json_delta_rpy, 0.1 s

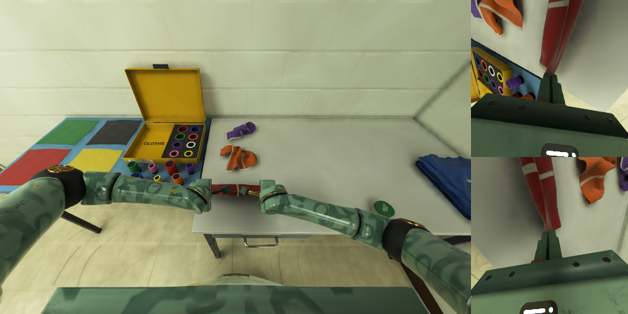R 429 -113 887, 54 0 -84, 84 -1 54, 2. L 434 112 886, 54 1 -84, -84 0 -54, 2. Base. Head 0 49. Camera 114 0 1473, 66 0 -75, 0 -100 0

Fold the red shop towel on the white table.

{"right": {"position": {"x": -6.7, "y": -0.3, "z": -4.7}, "rotation": {"roll": 0.0, "pitch": -1.5, "yaw": 0.0}, "grip": 0.01}, "left": {"position": {"x": -6.2, "y": 0.2, "z": -4.7}, "rotation": {"roll": 0.0, "pitch": -1.1, "yaw": -0.2}, "grip": 0.01}}
